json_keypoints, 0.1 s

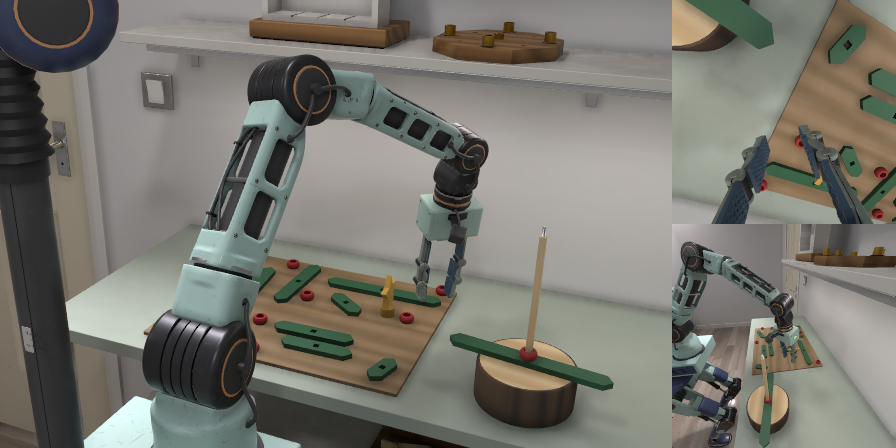R 566 -152 115, 14 12 -98, -64 77 1, 44. Base. Camera -661 -467 746, 85 36 -38, 39 -92 2
{"arm": {"points": [549.5, -166.7, 232.7, 586.6, -176.1, 114.6, 545.8, -127.3, 115.0]}, "base": [0.0, 0.0, 0.000]}

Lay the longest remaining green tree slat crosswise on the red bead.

{"arm": {"points": [572.8, -154.5, 230.3, 609.0, -160.3, 111.7, 560.7, -119.0, 112.0]}}
